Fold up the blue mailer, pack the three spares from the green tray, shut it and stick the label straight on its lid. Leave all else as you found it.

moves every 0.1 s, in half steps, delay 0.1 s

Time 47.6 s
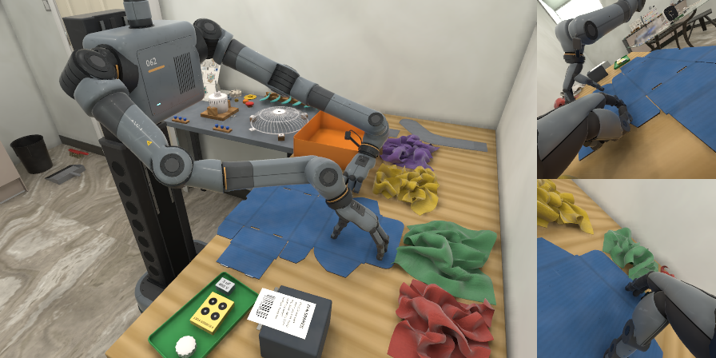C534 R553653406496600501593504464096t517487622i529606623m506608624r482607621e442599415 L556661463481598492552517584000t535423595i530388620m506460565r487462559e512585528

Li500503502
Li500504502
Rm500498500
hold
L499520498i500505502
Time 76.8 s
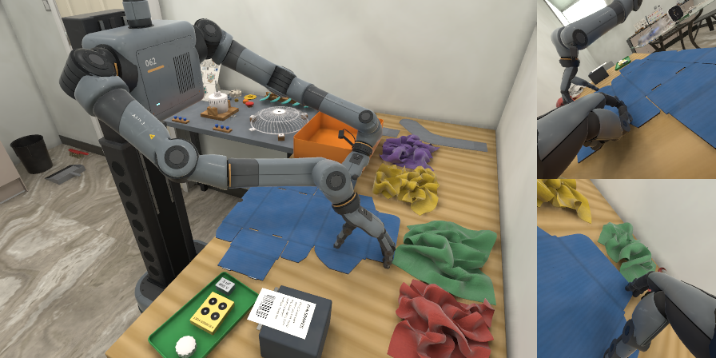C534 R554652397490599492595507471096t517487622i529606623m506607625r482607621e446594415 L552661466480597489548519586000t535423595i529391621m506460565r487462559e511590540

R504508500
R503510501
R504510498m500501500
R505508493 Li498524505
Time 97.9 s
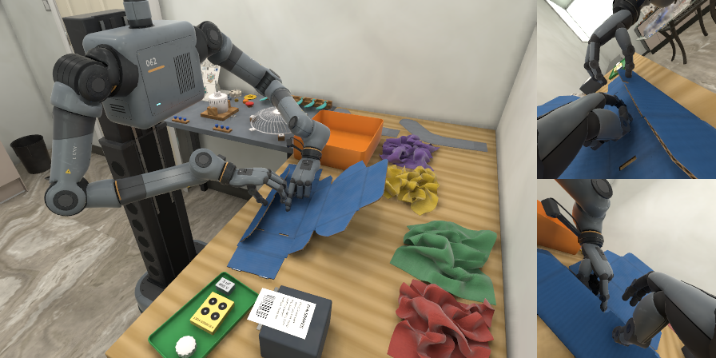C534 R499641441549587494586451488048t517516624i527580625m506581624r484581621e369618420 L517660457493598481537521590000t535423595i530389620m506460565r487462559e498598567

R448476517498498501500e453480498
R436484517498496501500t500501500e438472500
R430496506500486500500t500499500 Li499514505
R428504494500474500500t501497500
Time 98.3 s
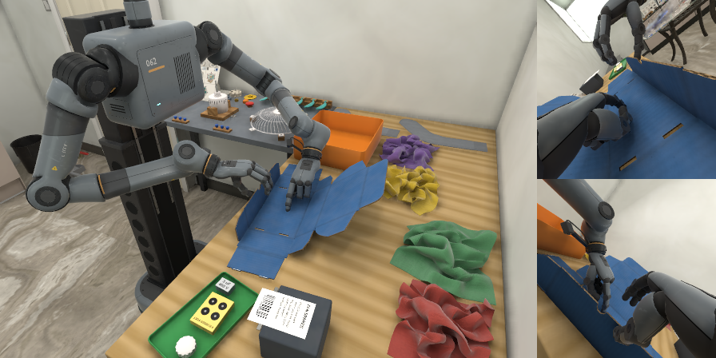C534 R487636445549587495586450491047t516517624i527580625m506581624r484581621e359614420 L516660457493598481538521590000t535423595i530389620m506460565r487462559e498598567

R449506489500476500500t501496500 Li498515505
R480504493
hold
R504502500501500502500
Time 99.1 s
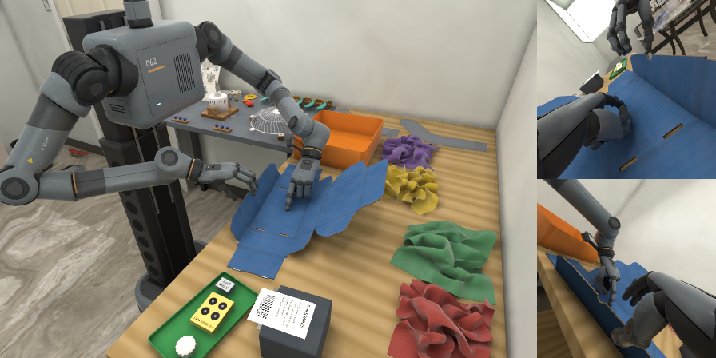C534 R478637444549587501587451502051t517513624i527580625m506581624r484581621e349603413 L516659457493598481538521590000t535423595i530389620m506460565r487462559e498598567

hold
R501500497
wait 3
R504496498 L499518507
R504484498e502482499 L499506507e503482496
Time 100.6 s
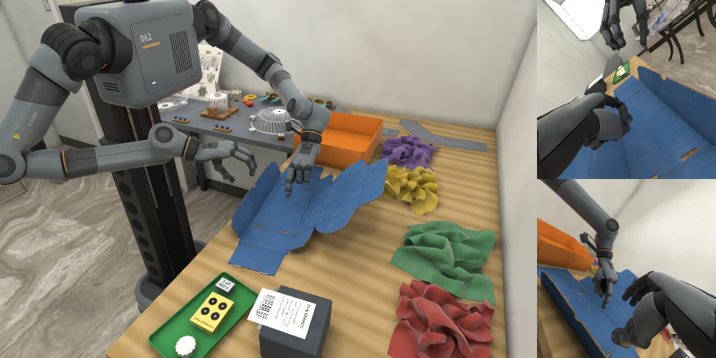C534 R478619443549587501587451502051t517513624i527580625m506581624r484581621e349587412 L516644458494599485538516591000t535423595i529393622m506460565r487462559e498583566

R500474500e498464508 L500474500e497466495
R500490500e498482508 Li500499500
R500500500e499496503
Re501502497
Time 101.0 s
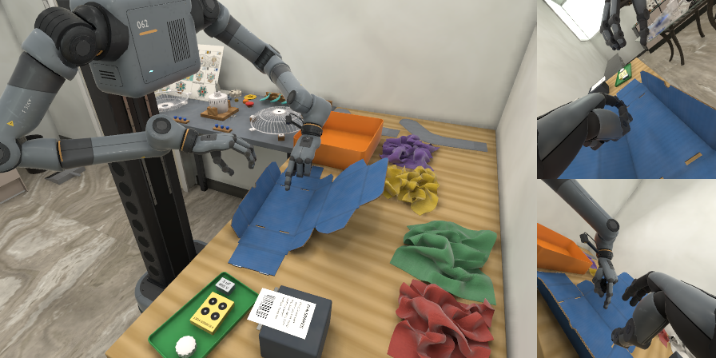C534 R478615443549587501587451502051t517513624i527580625m506581624r484581621e349580413 L516640458494599485538516591000t535423595i530390621m506460565r487462559e498576566

hold
hold
Rt501500500i500501500
Rt518509501i501512500m500506501r500502500
Rt544531492i503532494m500525502r499512500
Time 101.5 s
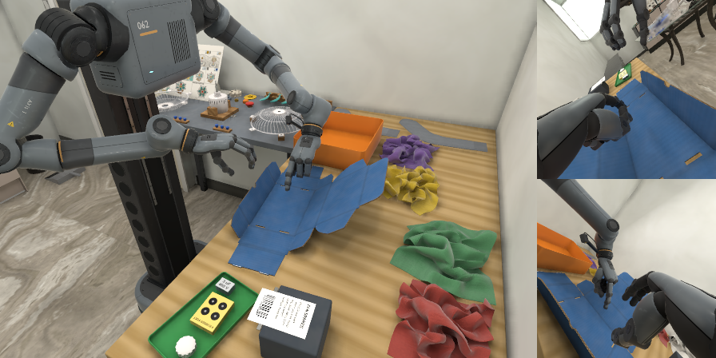C534 R478615443549587501587451502052t517513624i527581625m506581624r484581621e349581413 L516640458494599485538516591000t535423595i530390621m506460565r487462559e498576566

Rt554554476i505549482m500550494r497529498
Rt536568459i505546476m500556484r495547488
Rt498566456i504532478m500541481r495550477
Rt483543471i502514487m500520486
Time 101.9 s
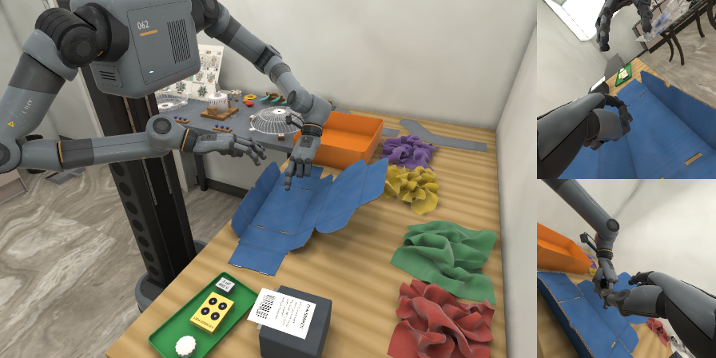C534 R478615443549587501587451502051t575560604i531627611m506627621r482609619e349581413 L516640458494599485538516591000t535423595i530390621m506460565r487462559e498576566

Rt487517489i501505494m500507493
Rt493502501i500497503m500491506r500501498
Rt495492510i498486513m500443519r503469519
Rt489485515i498479517m500402493r508417512
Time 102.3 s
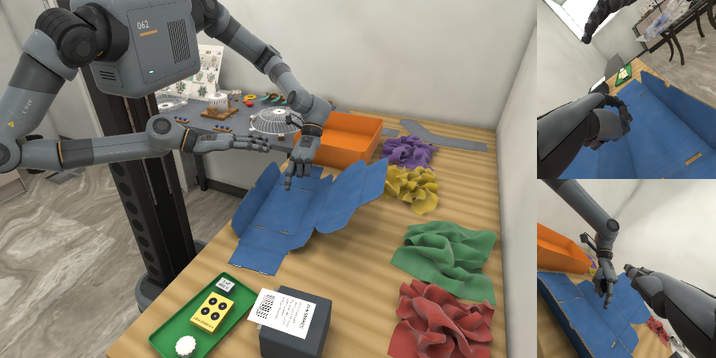C534 R478615443549587501587451502026t561601576i533641598m506645609r478642599e349581413 L516640458494599485538516591000t535423595i530390621m506460565r487462559e498576566

Rt480480516i497478516m500408453r508400472
Rt480484510i498485509m500448440r505429443
Rt486491504r501473450
Rt494495503i499493503m500500487
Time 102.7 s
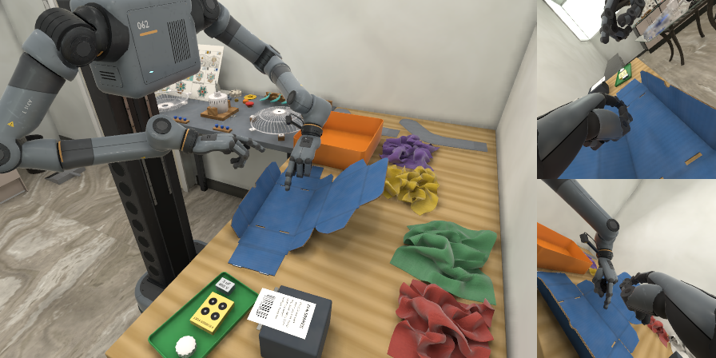C534 R478615443549587501587451502000t543582593i530617617m506540579r487539584e349581413 L516640458494599485538516591000t535423595i530390621m506460565r487462559e498576566

Rt497498501m500501496r500500494
R500492500r500501496
R500466500500498500500t499499501
R501450497498496501500t500499500
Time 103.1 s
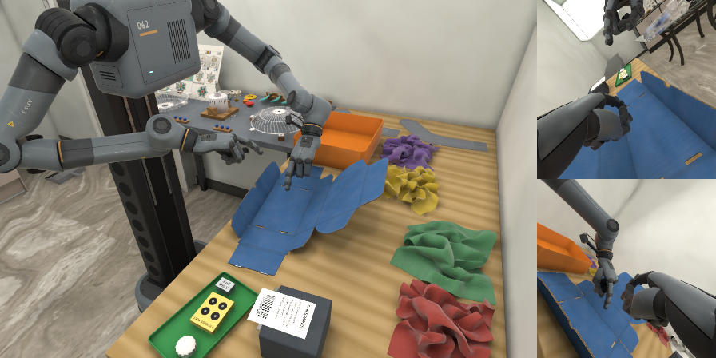C534 R478614443549587501587451502000t536578595i530611620m506541565r487537561e349581412 L516640458494599485538516591000t535423595i530390621m506460565r487462559e498576566

R505468493497486504500
R508498486497476506500t500500499
R510518481495470507500
R512530480494466510500
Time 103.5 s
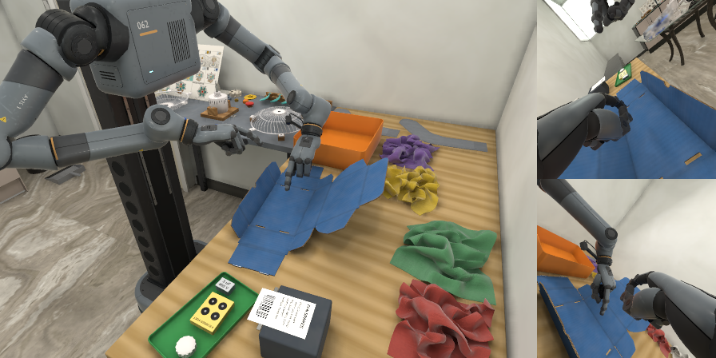C534 R479608442547588505587453512000t535577595i530610620m506541565r487538559e353574400 L516640458494599485538516591000t535423595i530390621m506460565r487462559e498576566

R512534480494464510500
R514534479494464510500
R512532480494466510500
R512532480496466509500
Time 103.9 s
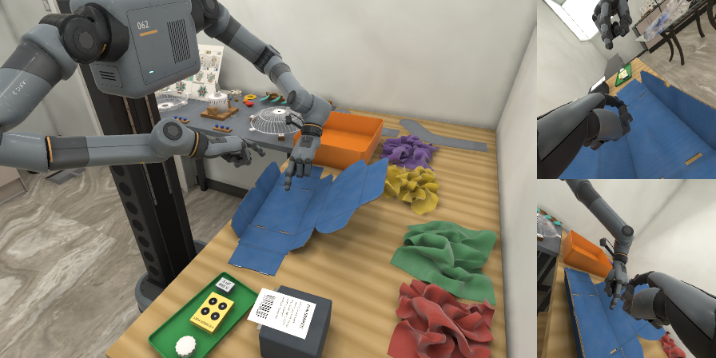C534 R481615438538592511584460537000t535577595i530610620m506541565r487538559e365560384 L516640458494599485538516591000t535423595i530390621m506460565r487462559e498576566

R512534480496464509500
R512532480494464510500
R514530479493468508500
R515530481493468508500
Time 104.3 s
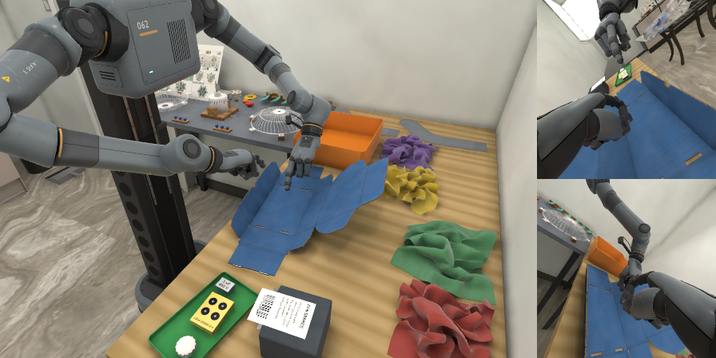C534 R483623434528595516574468560000t535577595i530610620m506541565r487538559e383545373 L516640458494599485538516591000t535423595i530390621m506460565r487462559e498576566

R511532483494466510500
R512532480494466510500 L499502503
R512534480494466510500 L494516522
R510536481494466510500 L485530543500498500500
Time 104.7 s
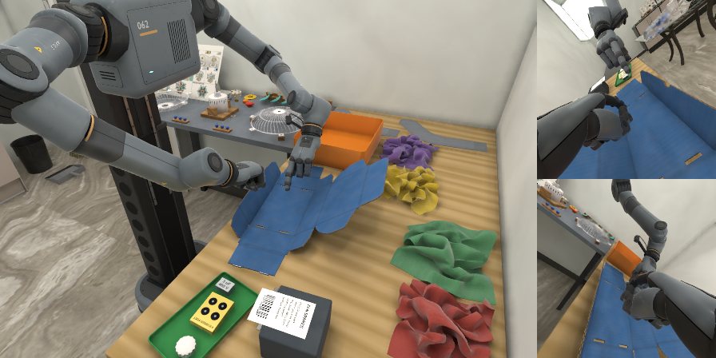C534 R486630429518597518558475577000t535577595i530610620m506541565r487538559e405532371 L516640458494599485538516591000t535423595i530390621m506460565r487462559e498576566

R507542485493470508500 L481538553498496501500
R506548490495478507500 L482538555498496501500
R504562495496486505500 L481540553
R501572497 L481540553500496500500
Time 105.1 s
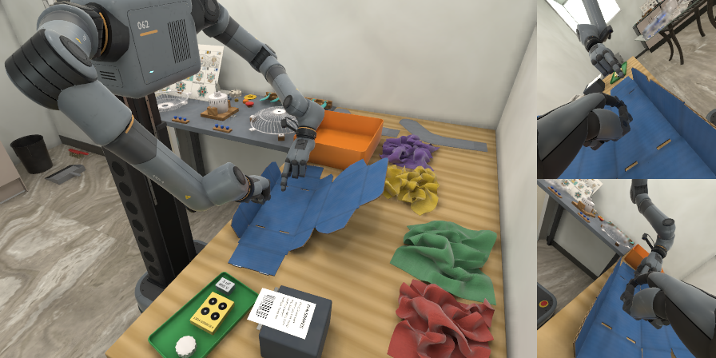C534 R487639426508598516542482589000t535577595i530610620m506541565r487538559e421531375 L513648468494599484536517592000t535423595i530390621m506460565r487462559e493576574

R499580498 L481540553
R496576502 L480536552498498501500
R482548512500502500500 L476524540498500501500
R466516521500506500500 L471510530500504500500
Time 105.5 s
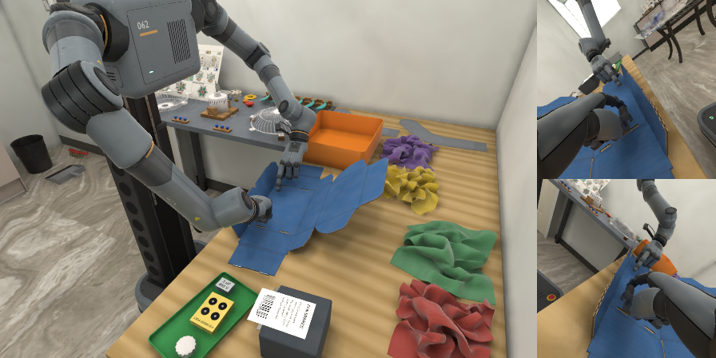C534 R487656425507599516539483590000t535577595i530610620m506541565r487538559e426544379 L509656479494598483534518592000t535423595i530390621m506460565r487462559e487576582

R457500526500508500500 L467502523500508500500
R453498526499506498500 L466500521500508500500
R454498528500506500500 L466502521501508502500
R455500527500508500500 L466502521503508501500
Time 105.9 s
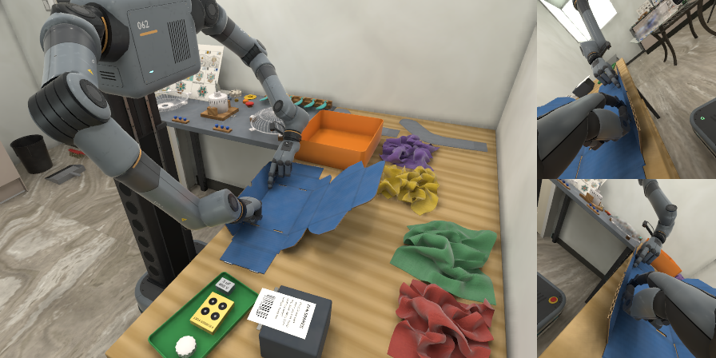C534 R479658430508599515543483588000t535577594i530610620m506541565r487538559e418546377 L503658485494598483538518591000t535423595i530390621m506460565r487462559e484574586

R457500526500508500500 L467502523502508499500
R455500527500506500500i500499501 L466502521500508500500
R455500527500506500500 L468502520500506500500
R457500526500506500500 L473502517500504500500i500501500
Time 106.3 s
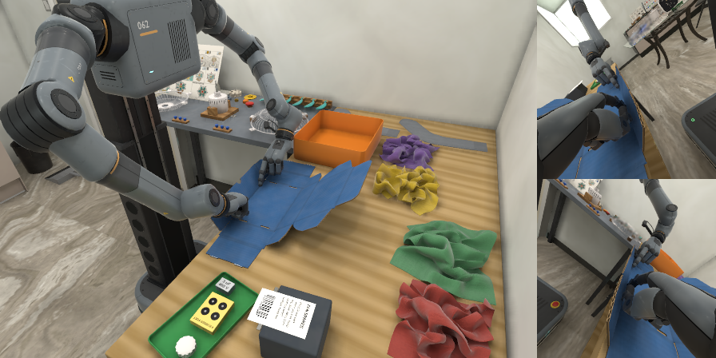C534 R469658436508599515548483586000t535577594i530610620m506541565r487538559e408548375 L495658490493598484543517589000t535423595i530389620m506460565r487462559e482572590

R464500522500504500500 L476502515500504500500
R474498514 L482500510i500501500
R495484503 L502498495i500501500
R512464493 L521496480503500501500
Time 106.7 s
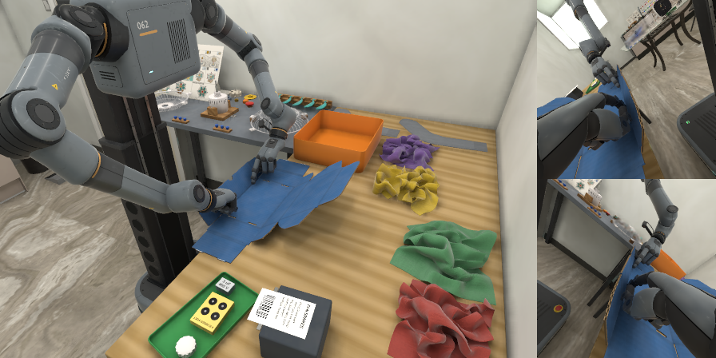C534 R462658441509599515551483584000t535577594i530610621m506541565r487538559e399551374 L490658493493598484545518588000t535423595i530390620m506460565r487462559e480570593

R516440491 L531494469
R505426497 L535494467504500498500
R491426496500502500500 L533494468i500499500
R475438488498504501500 L530492472
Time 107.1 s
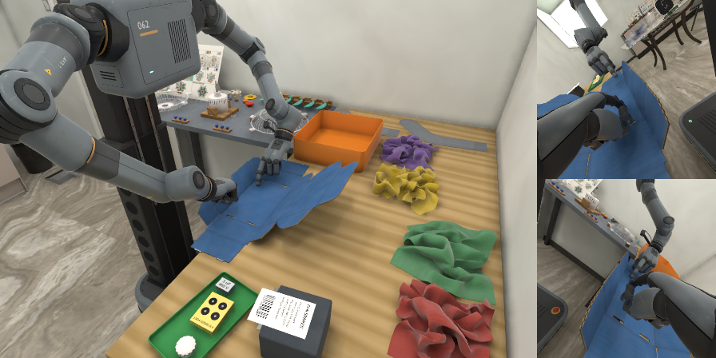C534 R464646439509599515551483584000t535577594i529610621m506541565r487538559e400541372 L496657487492599486545516588000t535423595i529391620m506460565r487462559e483573588

R453458476496506505500 L529492470502500499500
R433478461494508506500 L529494470
R422490454494510506500 L519496481
R414494451492510507500
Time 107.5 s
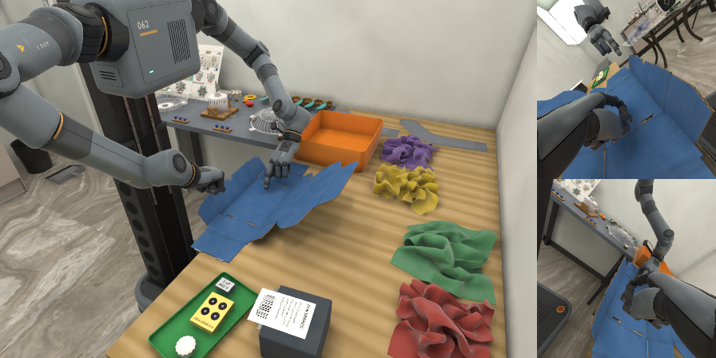C534 R454636434508599511555487582000t535577594i529610621m506541565r487538559e390529371 L502656481493599487546514588000t535423595i530390620m506460565r487462559e487575582

R415494453492510507500
R419496455491510505500
R448498471495508503500 L500500500
R481500490
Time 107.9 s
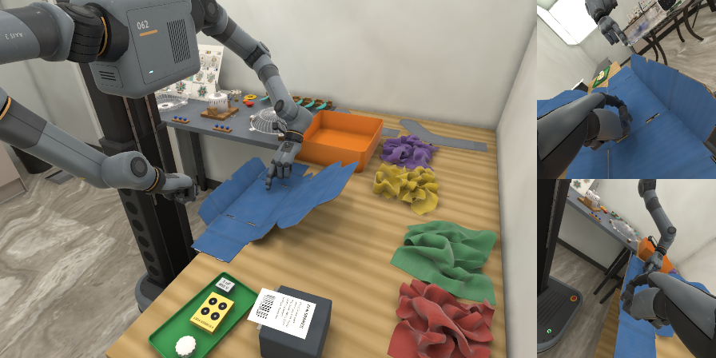C534 R436635424505600505562493578000t535577594i529610621m506541565r487538559e373519375 L503655480493599487546514588000t535423595i530390620m506460565r487462559e488576581

hold
hold
hold
L498504501
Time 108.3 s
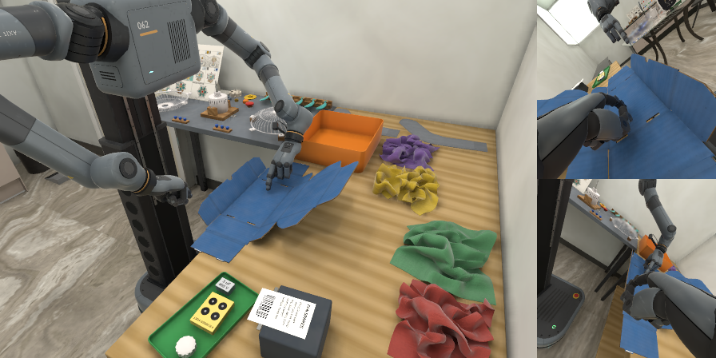C534 R433635422504600504563494577000t535577594i529610621m506541565r487538559e371518376 L503656480493599487546514588000t535423595i530390620m506460565r487462559e488576581

L497510499
L498514496
L500514496
L499514498
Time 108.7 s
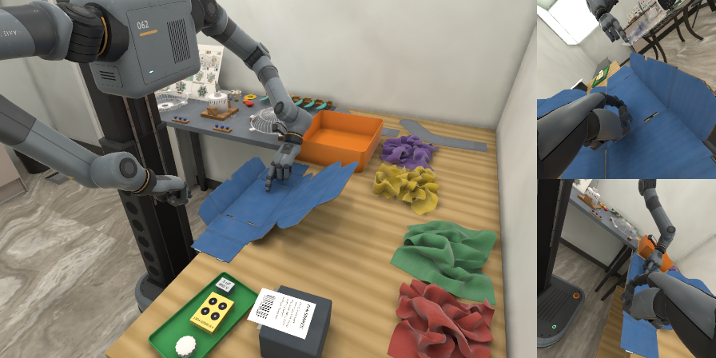C534 R433635422504600504563494577000t535577594i529610621m506541565r487538559e371518376 L503657480493599487546514588000t535423595i530390620m506460565r487462559e488577580

L500514500
L498514501
L497514499i500502501
L499514498i500503501
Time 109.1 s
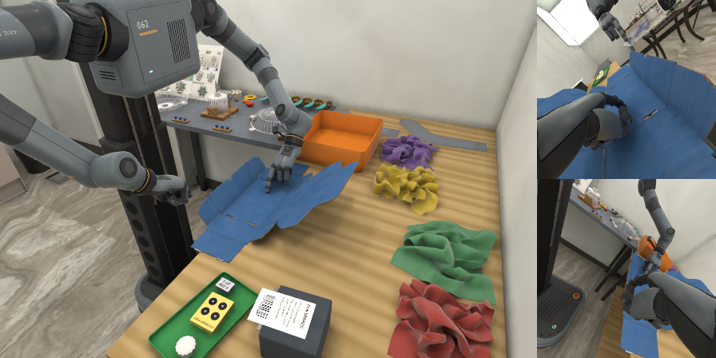C534 R433635423504600504563494577000t535577594i529610621m506541565r487538559e371518376 L503659480493599486546516588000t535423595i530388620m506460565r487462559e487577579

hold
Li500505502
L499512503i500504502
hold
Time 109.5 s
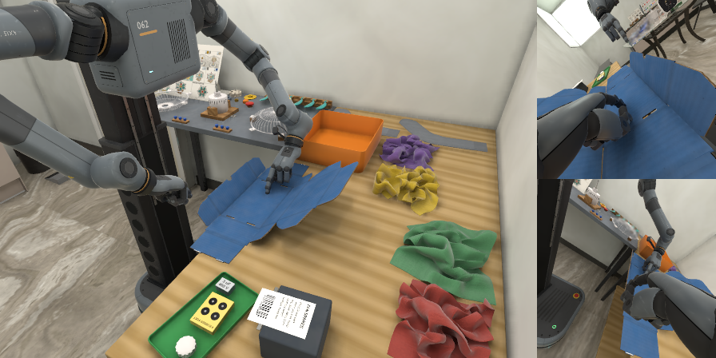C534 R433635422504600504563494577000t535577594i529610621m506541565r487538559e371518376 L503659479492599485545517587000t535423595i530387619m506460565r487462559e487578579

Li499505503
L499512503i499507503
L499514503i499508503
R502504499 L499516503i499509503
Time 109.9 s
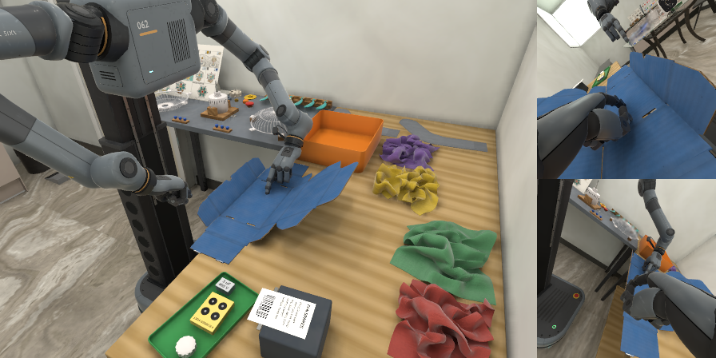C534 R433635422504600504563494577000t535577594i529610621m506541565r487538559e371518376 L503659479492599485545517587000t535423595i530386619m506460565r487462559e487578579

R499532498 L499516503507500496500
R499564498 Li499510504
R497578499501500502500
R501576497 L500518504i499511504
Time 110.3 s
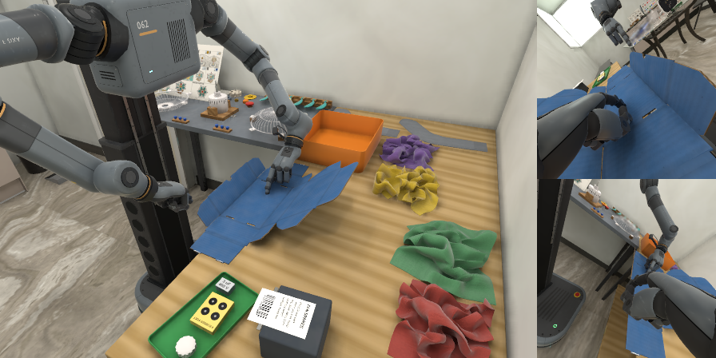C534 R433642422504600504563494577000t535577594i529610621m506541565r487538559e372525375 L503659479492598484545518587000t535423595i530387619m506460565r487462559e487578579

R519554489 L500518504i499511504
R540528481 Li499512504
R555506475
R560496476 Li499512504
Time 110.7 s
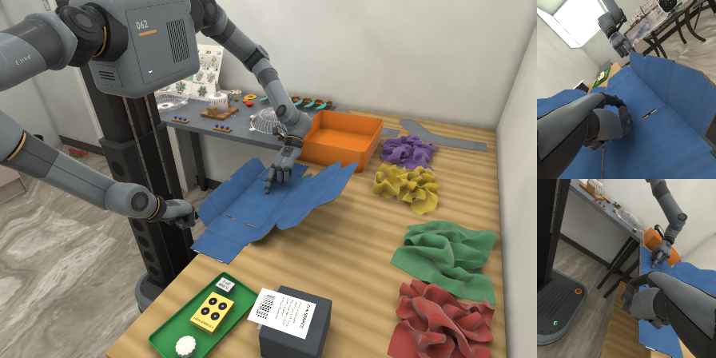C534 R436653421503600505563494577000t535577594i529610621m506541565r487538559e377535373 L503659479492598484545518587000t535423595i530388620m506460565r487462559e487578579

R565490485i500501499 Li499513504
R564486497
R561486512 Li499513505
R558488527 Li499513505
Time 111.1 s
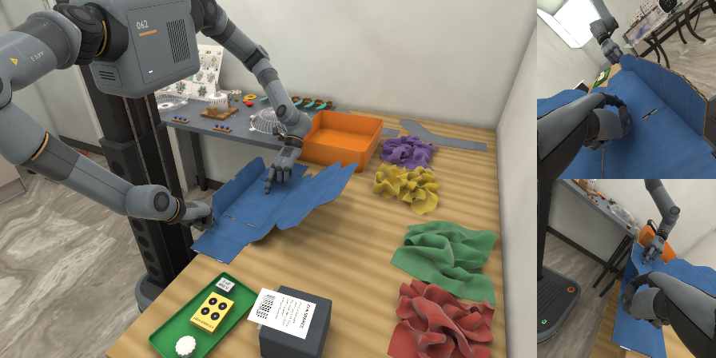C534 R449652417504600504563494577000t535577594i529609621m506541565r487538559e388535371 L502659478492598484545518587000t535423595i530388620m506460565r487462559e487578579

R549496539 Li499514505
R538502545 Li499513504
R523508547
R514510542
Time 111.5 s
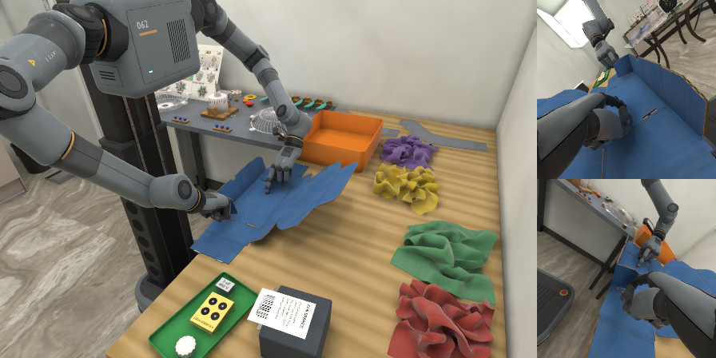C534 R460651425503600504563495577000t535577594i529609621m506541565r487538559e395538371 L503659479492598484545518587000t535423595i530388620m506460565r487462559e487578579

R506508528 Li499514504
hold
R499502498
R497500490 Li498515504
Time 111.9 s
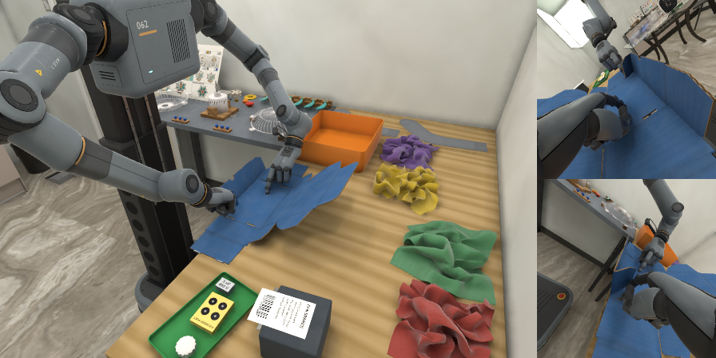C534 R461652431503600504563495577000t535577594i529609621m506541565r487538559e396543372 L502659478492598484545518587000t535423595i530389620m506460565r487462559e487578579

R493494474i500501500
R490490457
R489490438502502499500
R489492422504502495500 Li498515505
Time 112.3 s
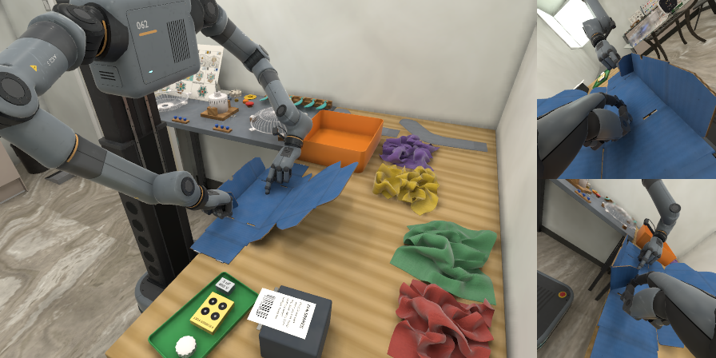C534 R460651426504600504563494577000t535577594i530611620m506541565r487538559e395539371 L502659478492598484545518587000t535423595i530389620m506460565r487462559e487578579

R499500410508504493500i500499500
R514508401510504492500 Li498516505
R536514403507504496500
R554514411
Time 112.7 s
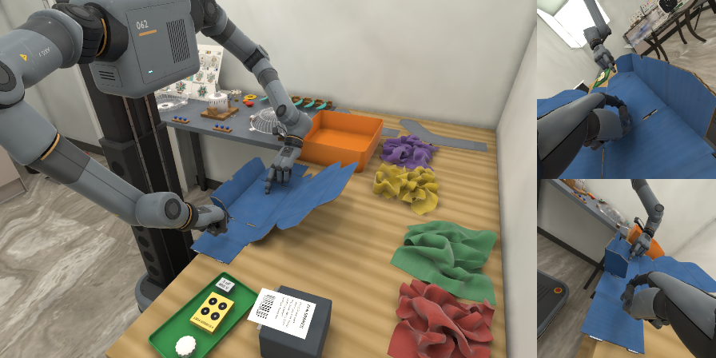C534 R459650408509599509565487575000t535577594i530610620m506541565r487538559e393534371 L502659478492598484545518587000t535423595i530389620m506460565r487462559e487578579

R567514427
R570514441500500500500
R574514455
R571514471
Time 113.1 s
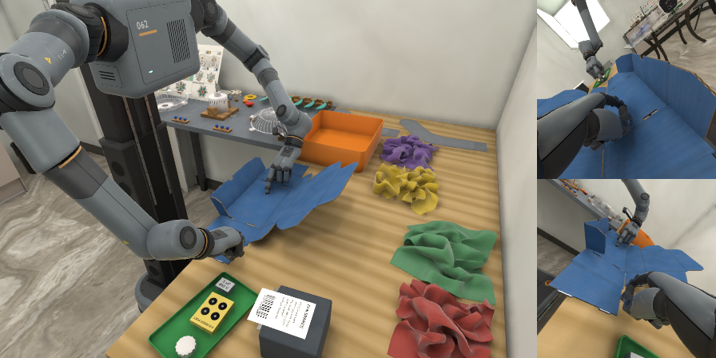C534 R472653391509599511565486574000t535577594i530610620m506541565r487538559e404537372 L502659478492598484545518587000t535423595i530389621m506460565r487462559e487578579

R558512498
R542510523 L502518508
R508506536 Li498516504
R475500538
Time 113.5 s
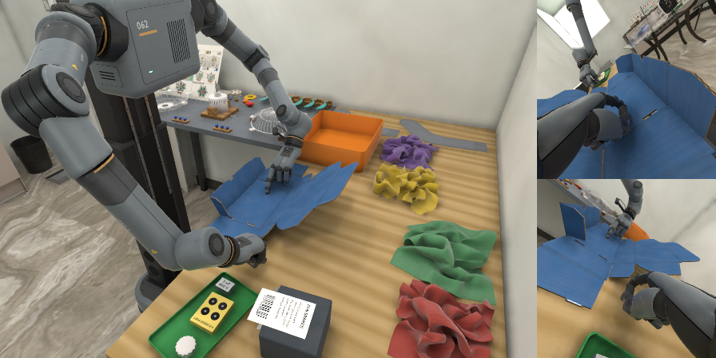C534 R485655390509599511565486574000t535577594i530610620m506541565r487538559e414542374 L502659478492598484545518587000t535423595i530390621m506460565r487462559e487578579

R458494539
R452490542
R462480548
R479472553
